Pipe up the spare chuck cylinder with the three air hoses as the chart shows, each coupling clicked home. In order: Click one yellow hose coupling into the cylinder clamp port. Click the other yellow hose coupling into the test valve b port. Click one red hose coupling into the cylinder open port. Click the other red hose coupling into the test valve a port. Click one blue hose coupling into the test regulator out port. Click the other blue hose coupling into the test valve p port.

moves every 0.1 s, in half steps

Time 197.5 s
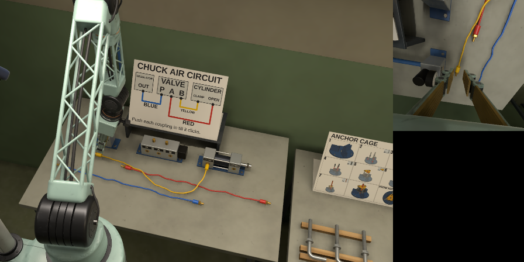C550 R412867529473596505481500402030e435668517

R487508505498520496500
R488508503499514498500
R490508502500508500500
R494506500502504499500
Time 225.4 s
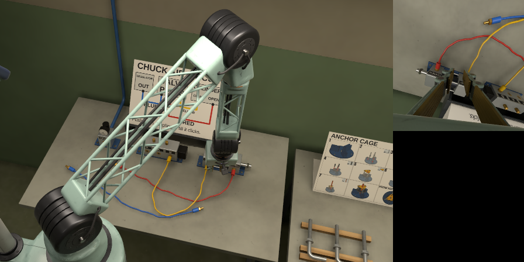C550 R537863503499595532400501494031e528666467

R388502512497464503500
R389504514497464503500
R389504514497464503500
R389502514497464503500
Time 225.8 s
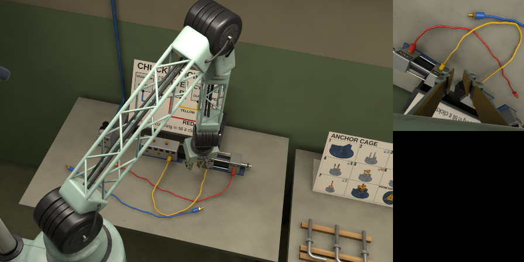C550 R513863505492595529405501468031e517665478

R391502515499466503500
R391502513499466503500
R391502513499464503500
R390502512497464503500
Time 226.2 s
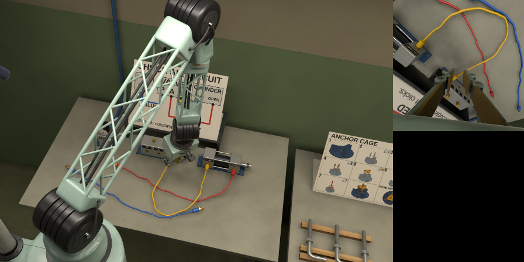C550 R490863508486596524416501445031e503664489

R391502513497464503500
R389502514498464501500
R391500513498466501500
R391500513499466503500
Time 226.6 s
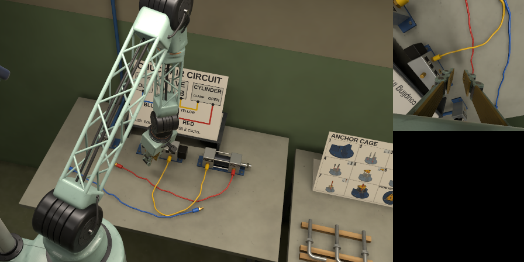C550 R466863511481597518433501426031e484664500

R393504513499466503500
R394510512498466501500
R405516512500468500500
R420522510501474502500
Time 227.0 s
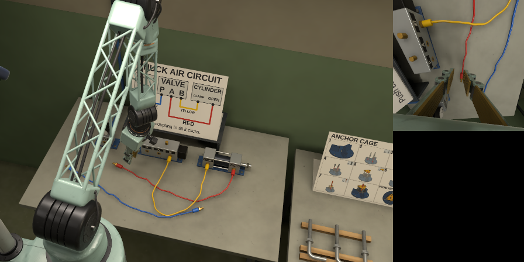C550 R444865514479597512453501412031e464665509

R440524508500482504500
R461522506499490503500
R481512501501496502500
R494504500
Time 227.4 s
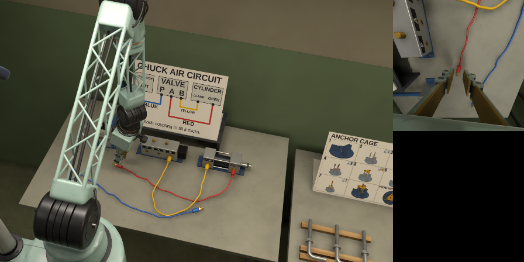C550 R435869515478597509462500408031e455669514

hold
R502500499501500502500
R500504500
R496520502500504500500
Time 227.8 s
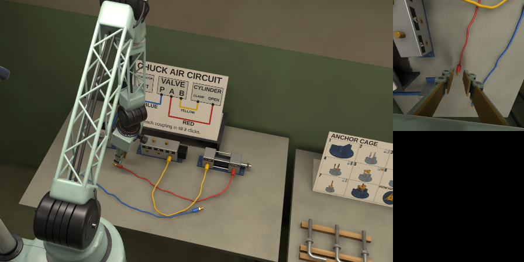C550 R435869515477597509462500408031e456670515

R493538503500508500500
R492550501500508500500
R494548502500508500500
R496540502
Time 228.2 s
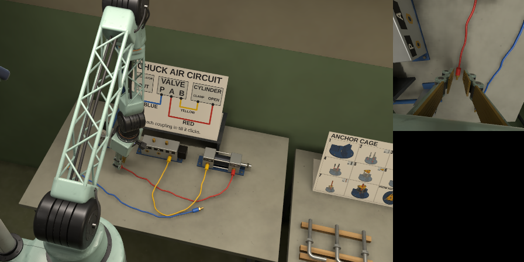C550 R433879515478597510457499410031e455680521

R498528501
R500514500
R500506500
hold
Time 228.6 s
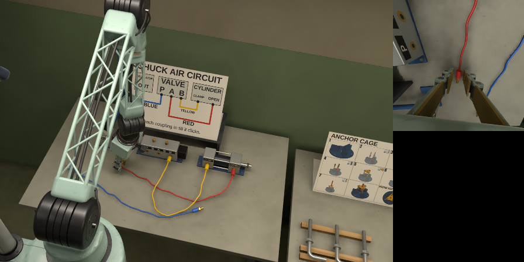C550 R433883515478597510456499410031e456684523

hold
hold
R500500500500500500470
hold
hold
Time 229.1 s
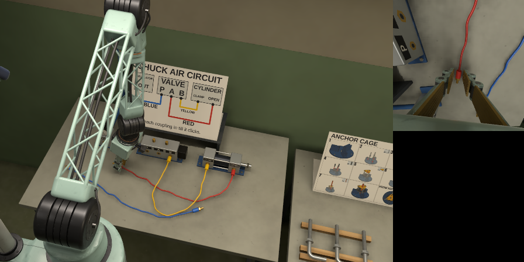C550 R433883515478597510456500410024e456684523

hold
hold
hold
hold
hold
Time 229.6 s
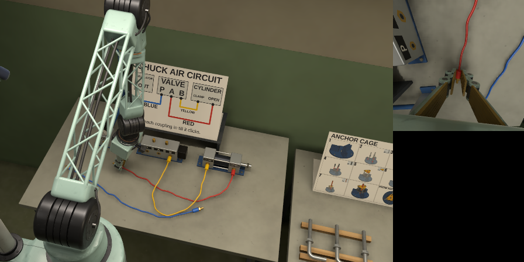C550 R433883515478597510456500410015e456684523

R502482499500506500500
R506462498500512500500
R511450495500522500500
R516452497500532500500
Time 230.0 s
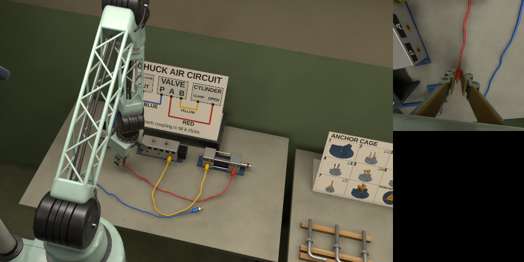C550 R435875515479597514445500417015e456677520

R523456497500536500500
R531458496500536500500
R538466493500538500500
R542474491497538499500
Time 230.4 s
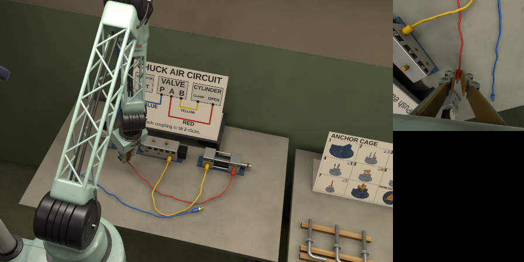C550 R442867513483597519424500435015e459668513

R546482491499536498500
R551488492499536498500
R553496491499538498500
R552498489499538498500
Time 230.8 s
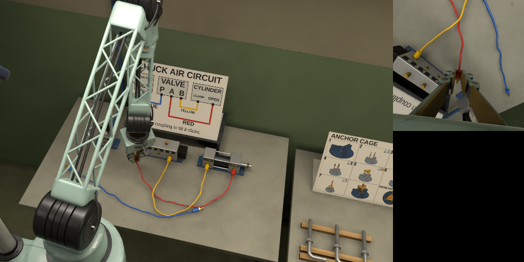C550 R453864512489597522409499459015e466666509

R552500489498538496500
R553502491498538496500
R552508495498538496500
R552512500499538498500
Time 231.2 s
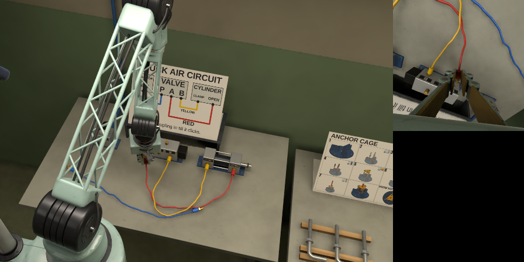C550 R464865510496597524401499487015e474666507

R544522507499536498500
R538528512498536496500
R527530517498532496500
R517530519498528496500
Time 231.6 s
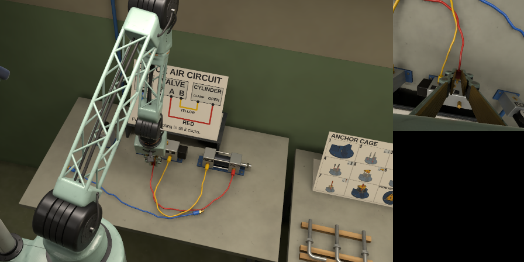C550 R472871513502597523401499512015e477672509

R508526518499520498500
R503522516499512498500
R501512508
hold
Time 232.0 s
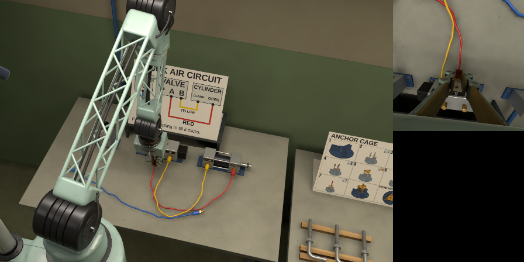C550 R472875515504597522402500520015e475676513

R500500500502500499500
hold
hold
hold
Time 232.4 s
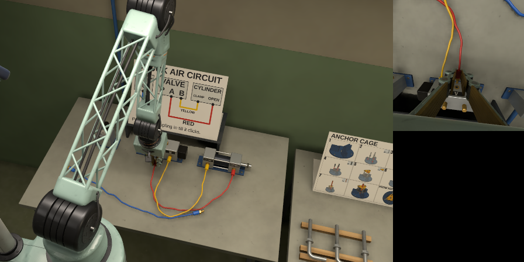C550 R472875515505597523402500520015e475677513

R500498506
R501498513
R503498516
R503500518
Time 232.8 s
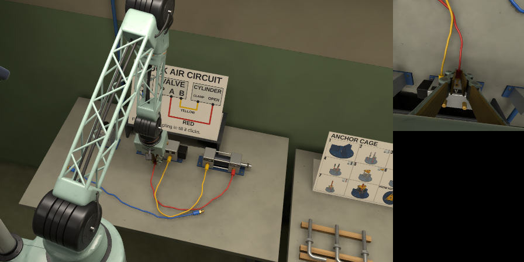C550 R473875518505597523402500520015e474676513

R504500520
R503500518
R503498518
R505500522
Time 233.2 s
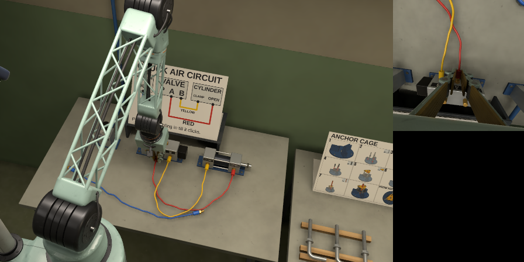C550 R473875521505597522402500520015e473675513

R506500524
R506498524
R506500524
R506500524
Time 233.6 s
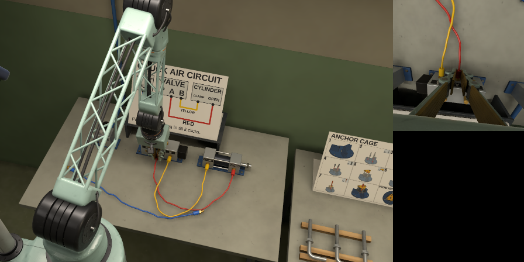C550 R474875523504598520402500520016e473674513

R505500517
hold
hold
R502500510
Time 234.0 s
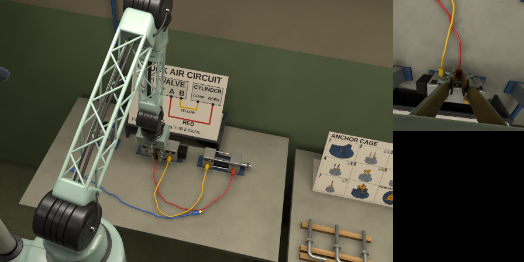C550 R474875523504598521402500520015e473674513

R501500502504500498509
R499500498
R498500496
hold
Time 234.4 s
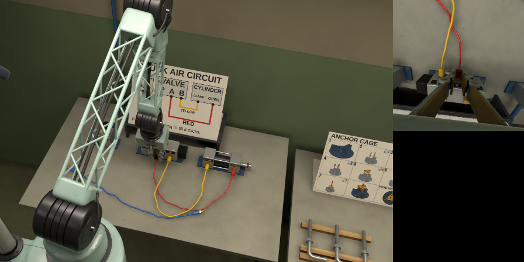C550 R474875523505597523402500520016e473675513

hold
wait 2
R500500500
R501500502500500500514
hold
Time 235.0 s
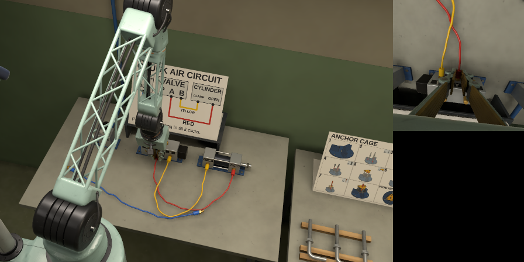C550 R474875523505597522402500520017e473675513

hold
hold
R500498500
R497484493
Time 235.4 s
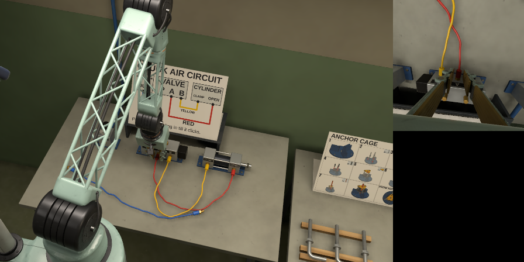C550 R474875524505597523402500520031e473675513

R489466483500496500500
R471452477501486502500
R453450481503476501500
R431466490502468499500
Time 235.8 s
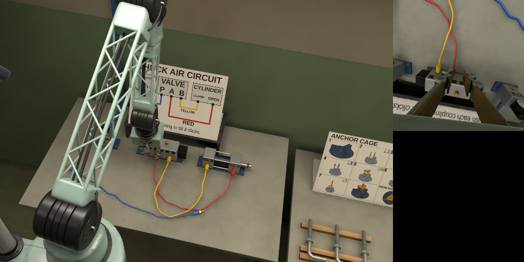C550 R466865519502597525400500508031e469666508

R413482504502464499500
R403496517501462502500
R402500520502460504500
R403500517502460504500
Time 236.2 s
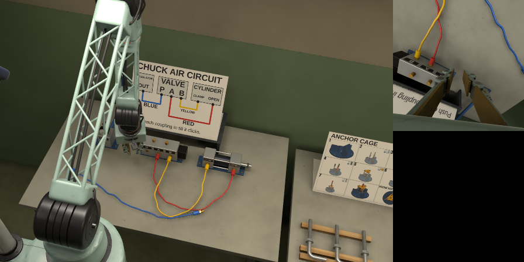C550 R446863522496597525402501480031e454664511

R403500512502462504500
R401500502504462505500
R402500494504462505500
R402502483502460506500
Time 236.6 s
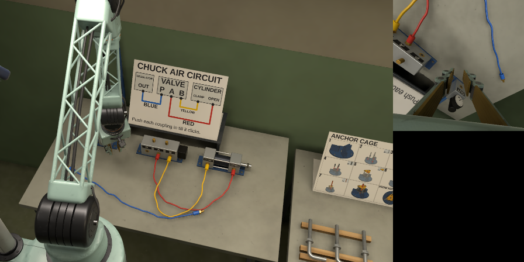C550 R425863522489596525412502453031e438665514

R400502475502460506500
R401500466502462506500
R401500461502462506500
R400504459500460506500
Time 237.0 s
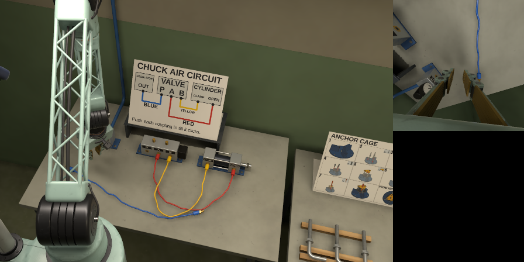C550 R404863514481596522428502430031e421666515

R403510460500462506500
R413518467500466506500
R425522475500470506500
R443524487500476506500
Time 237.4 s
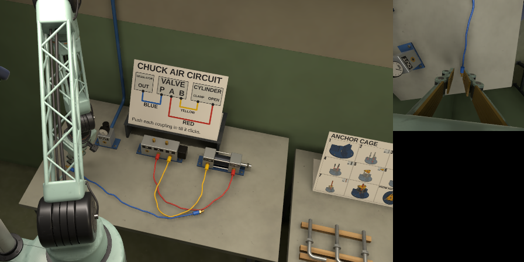C550 R386867508475595518447502416031e405670517

R463522494498486505500
R481512497
R494504500499498503500
R498500501501498502500
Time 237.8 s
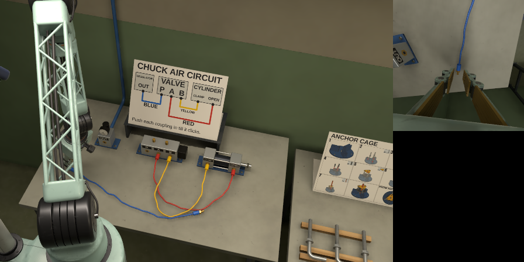C550 R383869507473595516450500413031e401673518

hold
hold
R496520502
R493540503
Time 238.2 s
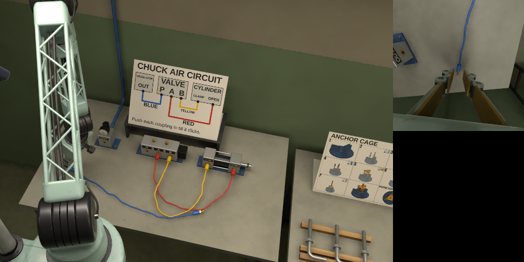C550 R382872508473595516451500413031e401675519

R493552505
R496548502
R498538501
R498530501
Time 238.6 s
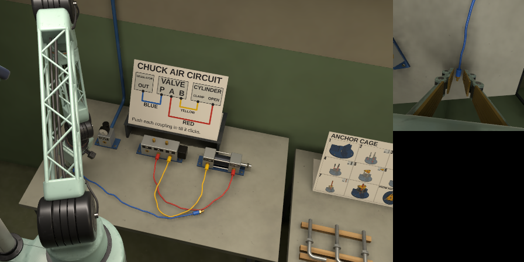C550 R381881508472595515451500413031e399686525

R500516500
hold
hold
hold
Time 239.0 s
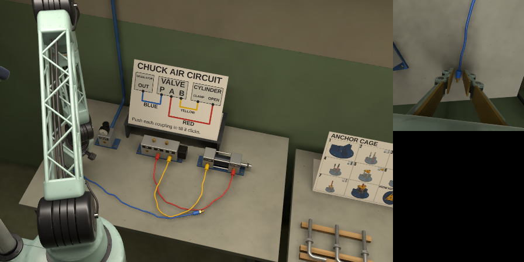C550 R381883508473595516451500413031e399689526

R500500500500500500470
hold
hold
hold
hold
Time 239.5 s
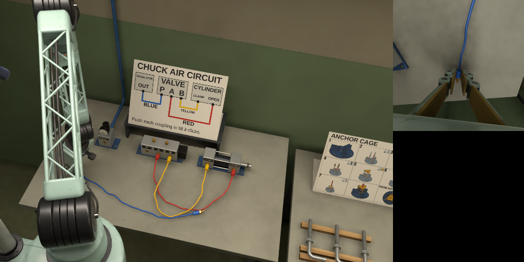C550 R381883508473595516451500413016e399689526

hold
hold
hold
R503484501500506500500
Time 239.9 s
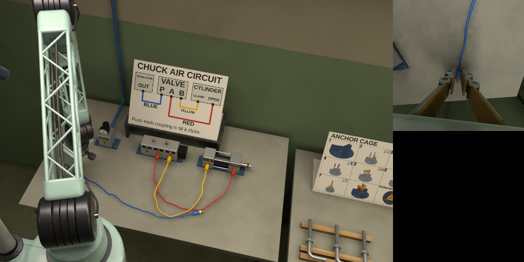C550 R381883508473595516450500413015e399689526

R506466504500512500500
R509456507500520500500
R510458513500530500500
R512462519499534498500
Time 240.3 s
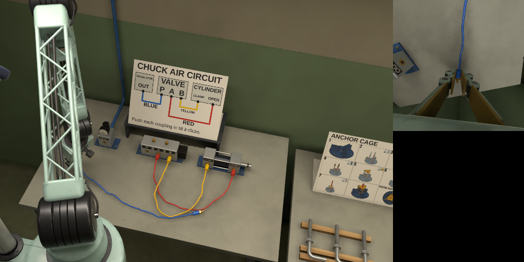C550 R383874510475595520435499424015e399680522

R516462522499536498500
R522466526499536498500
R528470530501536497500
R532476530501536497500
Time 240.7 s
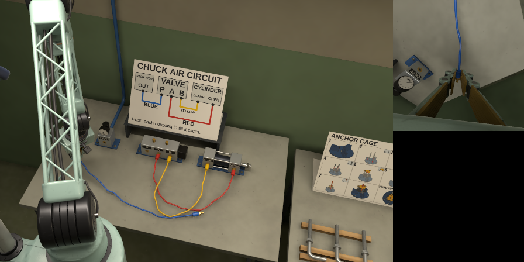C550 R388866516482595525417499444015e399671516

R534484529501536497500
R539492525501536497500
R541496520501536497500
R541500515501538497500
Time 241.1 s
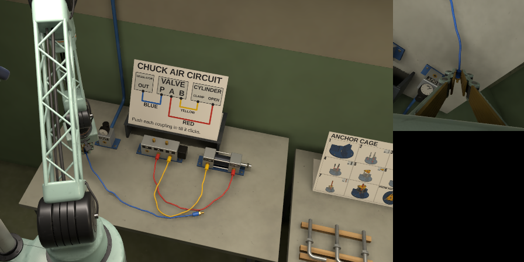C550 R397865521489595529405499468015e403668515

R540506512501538497500
R537512510499536498500
R535516511499536498500
R531522513498536496500
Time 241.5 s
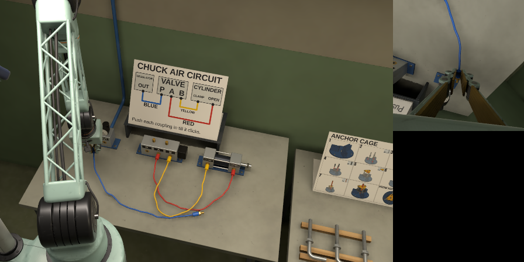C550 R405867524497595530400498495015e404670516

R525526513500536496500
R517526515500530496500
R511524515501526497500
R506522515501518497500
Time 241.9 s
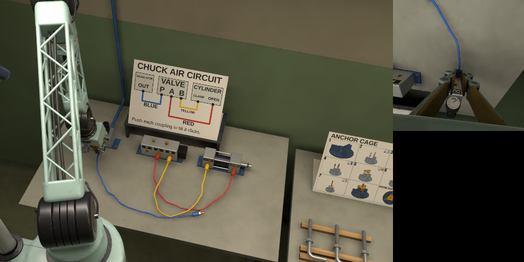C550 R408873527504595530401499517015e402675519

R504520514501512497500
R503512507
hold
hold
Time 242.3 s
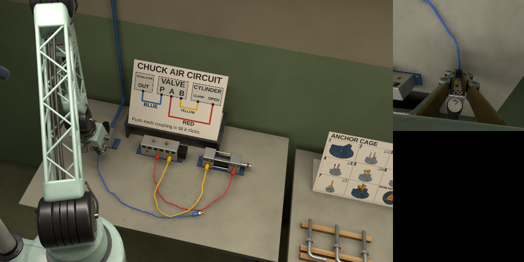C550 R409875528506595530402500520015e400678521

hold
R500500506
R501500513
R503500516
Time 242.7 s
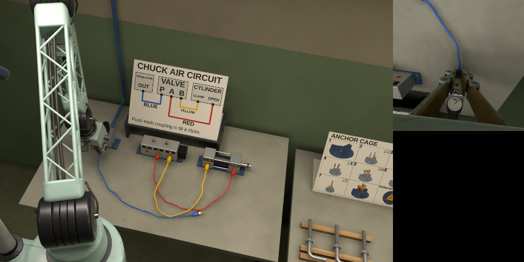C550 R409875530506595530402500520015e400678521

R503500516
R503500518
R503500518
R505498517
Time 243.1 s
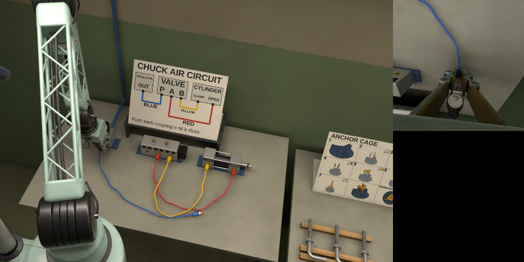C550 R410875533506595529402500520015e402677521

R504498520
R506498524
R505498522
R504498524
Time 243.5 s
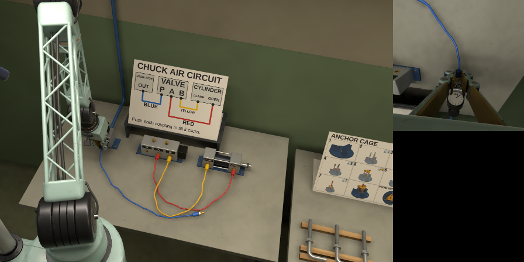C550 R410875536506596528402500520016e404676520

R504500524
hold
hold
R501500508
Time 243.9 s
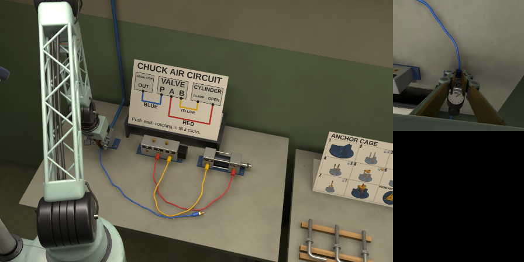C550 R410875536506596528402500520015e404676520

R501500502504500500509
R499500498
R500500496
hold
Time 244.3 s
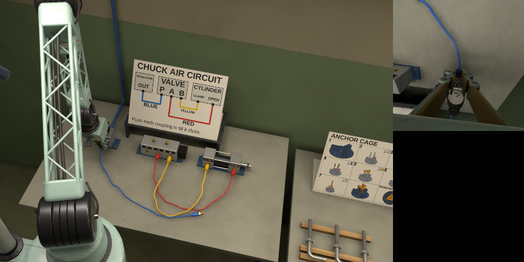C550 R410875536506595530402500520016e404677521

hold
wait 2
R500500500
R501500502498502501514
hold
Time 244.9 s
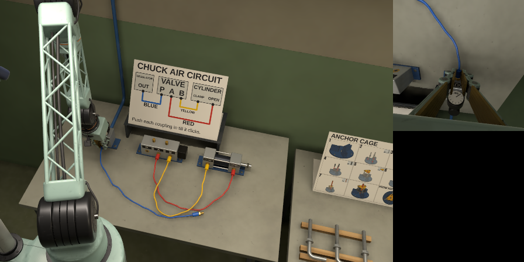C550 R410875536506595529402500520016e404677521

R501500502500500500500
hold
hold
hold
R500496500
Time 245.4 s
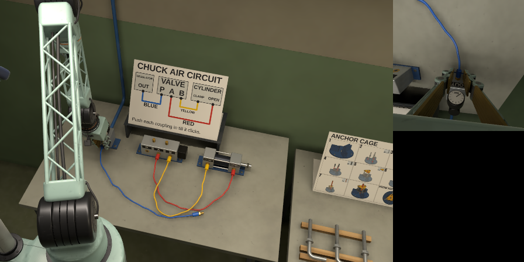C550 R410875537506595529402500520031e404677521

R498482494
R499462487
R505440476497506499500
R516428465494510500500
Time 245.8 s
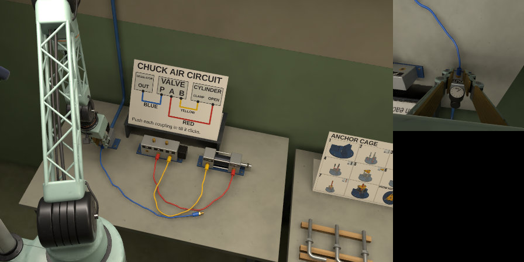C550 R411867534506595529402500522031e404669516

R544436455490514502500
R574458449490516502500
R593482448491518504500
R599496447488518503500
